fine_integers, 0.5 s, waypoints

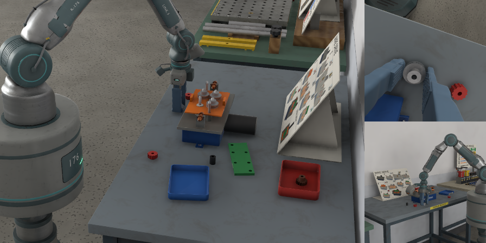R 388 404 13, -1 8 -100, -4 100 8, 38. Base. Camera 867 -1450 941, -22 86 -46, 97 25 2
38821,40435,1336,697,-31309,-1241,3771,0,0,0

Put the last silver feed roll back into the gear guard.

38840,40432,3543,697,-31302,-1226,2803,0,-20,-1
